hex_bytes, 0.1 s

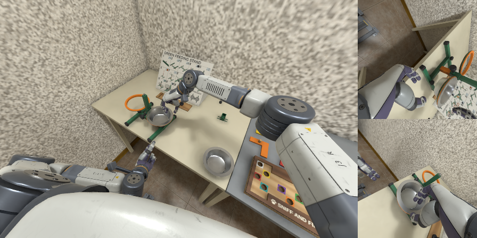R -43 474 463, 0 100 -1, -97 0 23, 30, tips 15 24 124, 24 69 126, 6 70 126, -10 40 66, -21 39 60. L -135 555 298, 37 0 93, 40 -91 -16, 46, tips 15 -17 125, 24 -77 126, 7 -77 125, -9 -40 66, -22 -39 60. Base. Head 17 50. Camera 1499, 0 76 65, 100 0 0

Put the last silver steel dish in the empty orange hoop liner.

8028007CC800800800B0880080080080080080080080080080080080080080080081682F7FF800800800864800800800800800800800800800800800800800800800800800800800800
